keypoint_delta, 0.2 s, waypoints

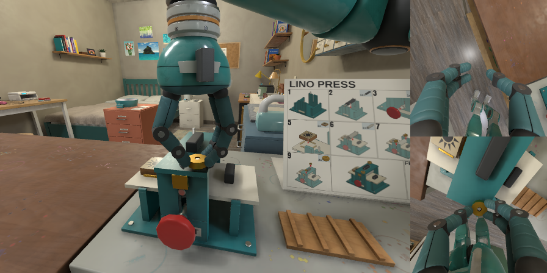R -12 106 227, 1 100 -1, 94 0 34, 17, tips 0 -18 145, 12 18 146, -12 14 146. L -402 50 37, -34 91 24, 58 0 82, 27, tips 0 22 146, 12 -21 147, -12 -21 147. Base. Head -31 19. Camera 269, 0 32 95, 100 0 0

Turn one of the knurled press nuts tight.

R501499502513500503483500497t500534480i500469484m500475487 L500500500497501497502500504t500499500i500500500m500500500 B500500500 E501500
